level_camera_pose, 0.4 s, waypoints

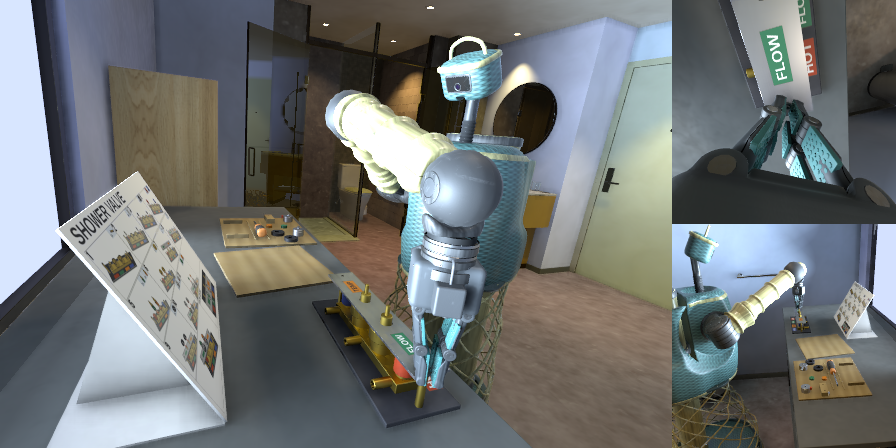R 147 275 376, 1 100 1, 99 -1 -16, 8. Base. Camera 364, 2 25 97, 100 -9 0
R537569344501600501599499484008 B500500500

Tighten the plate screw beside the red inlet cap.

R534569346500600502551501414000
